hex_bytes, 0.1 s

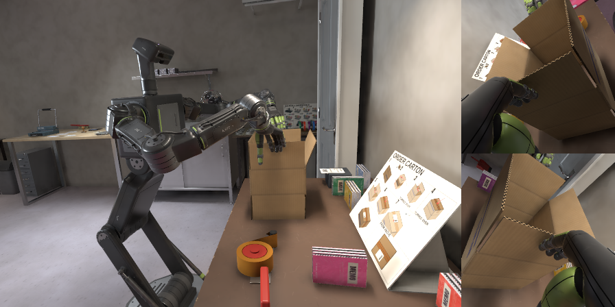R 115 240 946, 7 99 12, 51 -14 85, 96, tips 15 -12 123, 21 106 124, 4 107 125, -12 107 122, -28 104 102. L 199 235 1382, 3 99 -14, -16 14 98, 96, tips 15 12 123, 21 -103 125, 4 -106 125, -12 -107 122, -28 -105 102. Base. Camera 528, -2 23 97, 100 7 0

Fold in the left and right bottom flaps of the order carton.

83A8A683080080080000080080080080080080080080080080080080080080080083A76482F800800800000800800800800800800800800800800800800800800800800800800
